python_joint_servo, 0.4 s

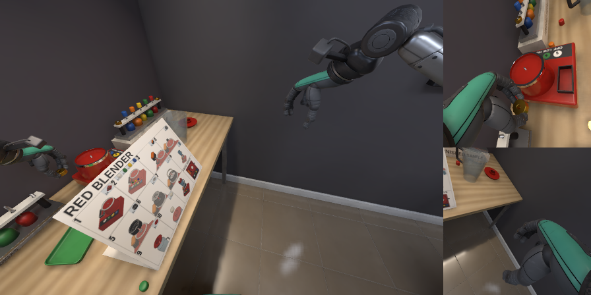R joints 86 61 -58 110 77 -84 31, 497 -218 366, -1 1 -100, 97 26 -1, 63, tips 15 7 125, 24 85 125, 6 85 125, -10 40 66, -22 39 59. L joints -6 67 22 94 59 -65 14, 462 568 177, 1 -1 -100, -95 -31 -1, 23, tips 16 -26 124, 24 -63 125, 6 -64 125, -10 -43 56, -22 -41 51. Torso joints 320. Base. Head 0 36. Camera 112 0 568, 78 0 -63, 0 -100 0
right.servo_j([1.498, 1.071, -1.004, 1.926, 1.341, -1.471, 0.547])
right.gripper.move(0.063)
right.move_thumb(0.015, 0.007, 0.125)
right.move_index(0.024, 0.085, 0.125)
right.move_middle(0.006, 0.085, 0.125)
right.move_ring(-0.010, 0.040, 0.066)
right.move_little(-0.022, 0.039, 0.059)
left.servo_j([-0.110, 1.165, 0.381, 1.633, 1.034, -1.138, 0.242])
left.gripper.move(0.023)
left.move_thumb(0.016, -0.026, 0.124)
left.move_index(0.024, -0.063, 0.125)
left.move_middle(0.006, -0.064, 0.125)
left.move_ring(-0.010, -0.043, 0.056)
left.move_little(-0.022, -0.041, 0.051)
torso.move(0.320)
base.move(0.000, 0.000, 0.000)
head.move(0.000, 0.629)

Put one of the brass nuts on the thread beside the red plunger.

right.servo_j([1.500, 1.071, -1.003, 1.926, 1.341, -1.472, 0.547])
right.move_little(-0.021, 0.039, 0.059)
left.servo_j([-0.156, 1.154, 0.436, 1.607, 0.861, -1.194, 0.508])
left.gripper.move(0.008)
left.move_thumb(0.016, -0.039, 0.121)
left.move_index(0.023, -0.056, 0.123)
left.move_middle(0.006, -0.058, 0.123)
left.move_little(-0.021, -0.041, 0.051)
head.move(-0.003, 0.626)
